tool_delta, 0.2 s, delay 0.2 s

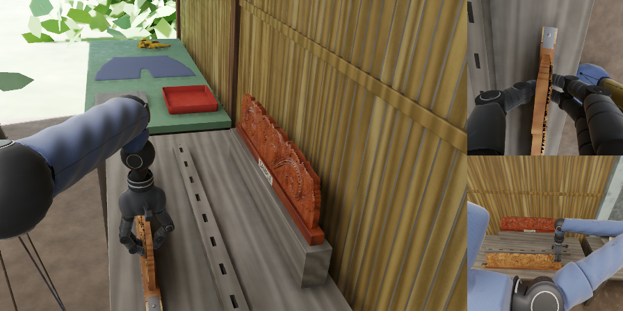R -192 737 854, 2 100 0, -95 2 -31, 14, tips 0 -22 176, 15 16 176, -15 14 178. Base. Camera 898, 2 48 88, 100 -4 0

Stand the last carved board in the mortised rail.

R499500510500500500486t500520492i500488495m500480491 B500500500
